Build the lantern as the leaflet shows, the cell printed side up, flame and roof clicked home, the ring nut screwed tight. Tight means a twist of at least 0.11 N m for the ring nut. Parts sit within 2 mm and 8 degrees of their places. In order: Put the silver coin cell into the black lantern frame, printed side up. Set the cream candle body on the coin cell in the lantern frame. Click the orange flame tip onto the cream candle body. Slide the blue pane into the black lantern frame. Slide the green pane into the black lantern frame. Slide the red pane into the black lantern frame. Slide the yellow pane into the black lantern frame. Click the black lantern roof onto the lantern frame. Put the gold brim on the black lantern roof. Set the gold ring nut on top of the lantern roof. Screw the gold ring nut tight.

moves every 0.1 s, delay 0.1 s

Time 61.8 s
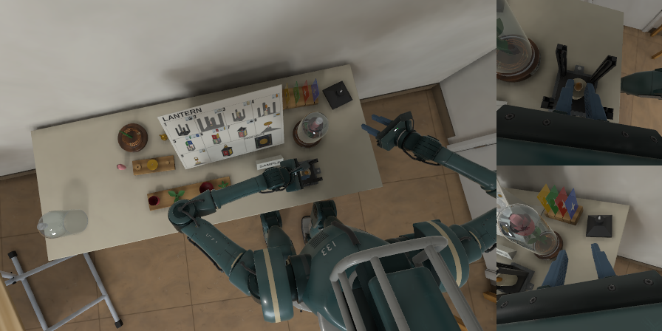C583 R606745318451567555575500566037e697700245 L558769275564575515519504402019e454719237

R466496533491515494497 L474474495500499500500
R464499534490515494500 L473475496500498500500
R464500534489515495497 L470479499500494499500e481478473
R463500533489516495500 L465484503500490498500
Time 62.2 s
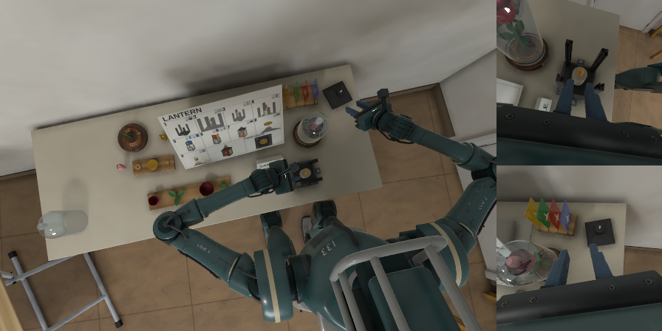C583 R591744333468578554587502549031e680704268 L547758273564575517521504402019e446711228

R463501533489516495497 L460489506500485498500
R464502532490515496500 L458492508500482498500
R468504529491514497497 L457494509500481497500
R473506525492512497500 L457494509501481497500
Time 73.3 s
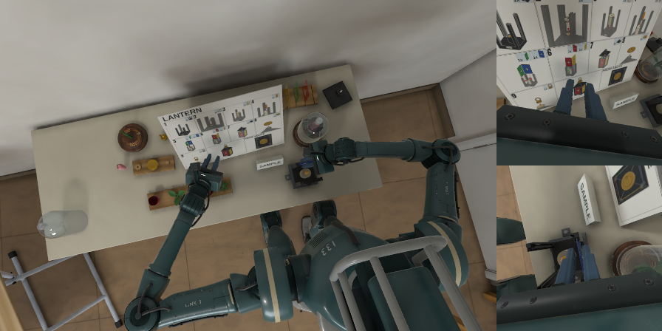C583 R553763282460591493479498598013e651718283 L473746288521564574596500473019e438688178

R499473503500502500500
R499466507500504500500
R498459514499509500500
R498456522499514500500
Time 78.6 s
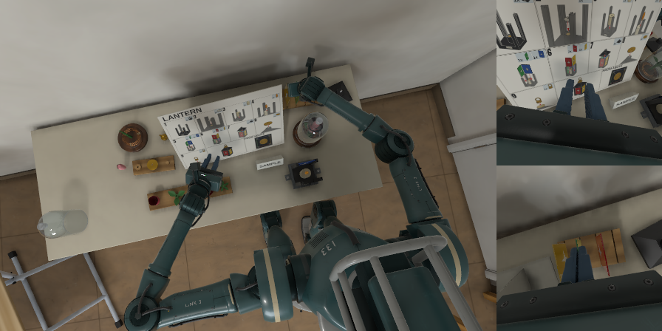C583 R549764357494591541599499516001e611709288 L473746288521564574596500473019e438688178

R500484500
R500486500
R500491500
hold
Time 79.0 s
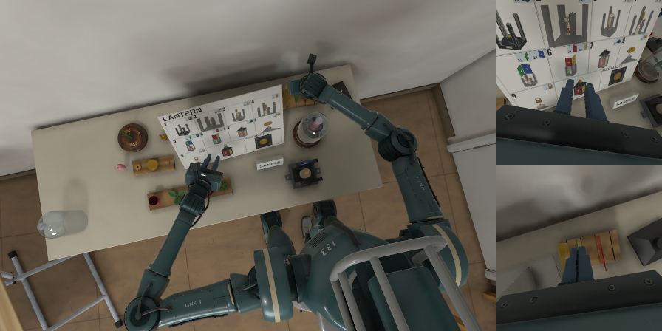C583 R549758357494591541599499516001e612706289 L473746288521564574596500473019e438688178

R500499500
hold
hold
R501492500
R503483500500499500500
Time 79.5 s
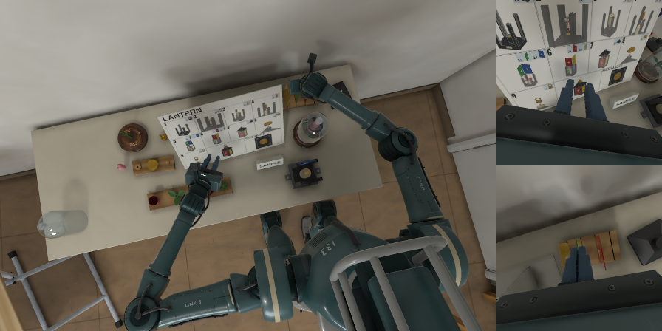C583 R549757357495591541599499516001e612706289 L473746288521564574596500473019e438688178

R505470499
R505461496
R502454487500499501500
R499453479
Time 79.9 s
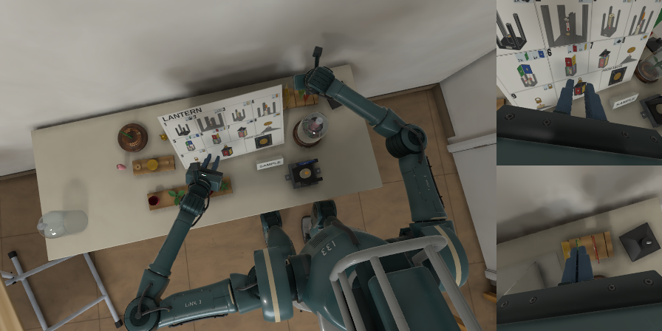C583 R551744356494591541599499516001e616700290 L473746288521564574596500473019e438688178

R496454473499499500500
R494456470
R493457468
R492458466
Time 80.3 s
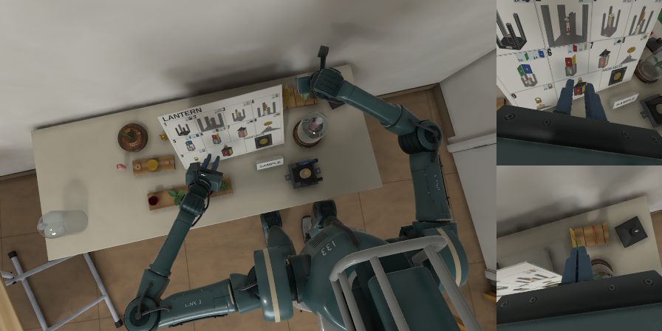C583 R549725344493591541598500517001e620692291 L472746288521564574596500473019e438688178

R491458465
R491459464499499500500
R492461463
R492465460e497470495
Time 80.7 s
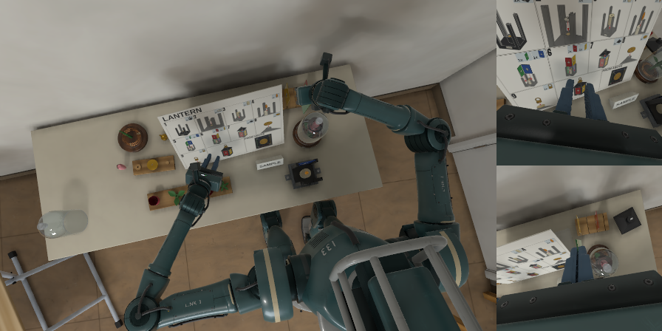C583 R546707329493591541598500518001e620683291 L472746288521564574596500473019e438688178

R493473455e503463493
R496483451500499500500e506464492
R499499450499499500500e507477494
R502514451e507484495
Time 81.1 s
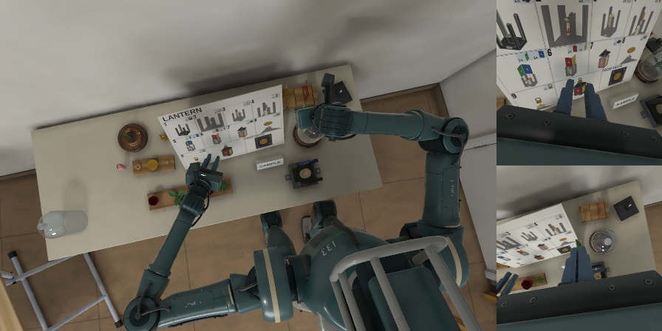C583 R544698310492591541598500519001e621669288 L472746288521564574596500473019e438688178

R503527455499499500500e506496499
R505535459e503506502
R506539463
R507540465499500499500
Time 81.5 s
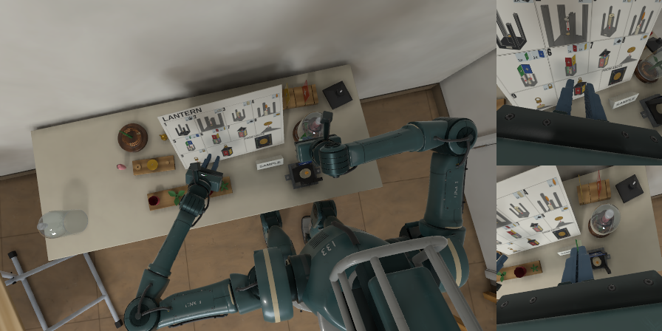C583 R546710291492591541598500520001e623667288 L473746288521564574596500473019e438688178

R506538466499499499500
R505536469
R504532477
R503527486
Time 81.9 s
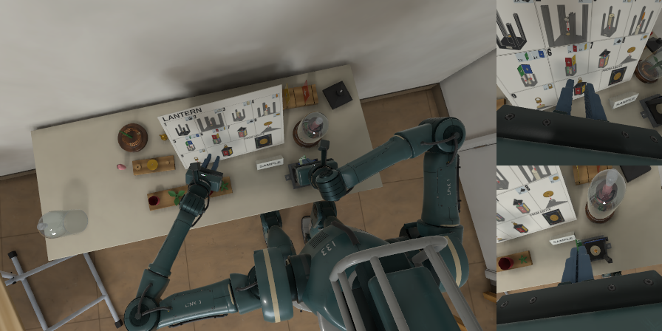C583 R548726277491591540598500521001e621673289 L473746288521564574596500473019e438688178

R501520493
R500514498
R500507500
hold
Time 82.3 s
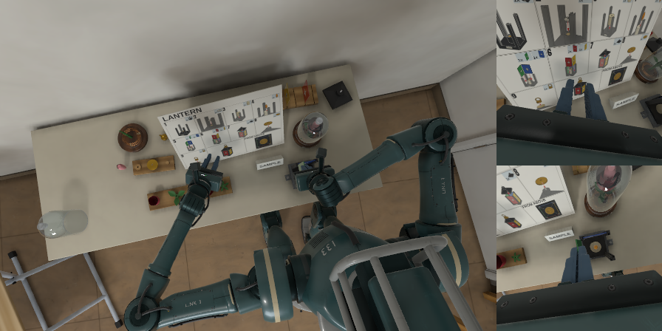C583 R549733275491591539598500521001e619677290 L473746288521564574596500473019e438688178

R500500500
hold
R500501500
R501503500501500501500
R502506500502499501500
R502508500502499501500
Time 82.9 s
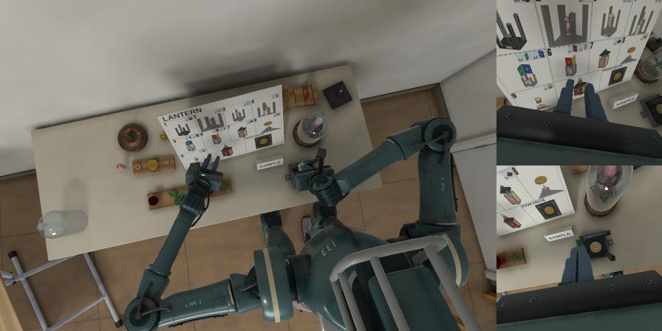C583 R549734275491591540598500521001e619678290 L472746288521564574596500473019e438688178

R501509500
R500510500
R500509500
R500507500
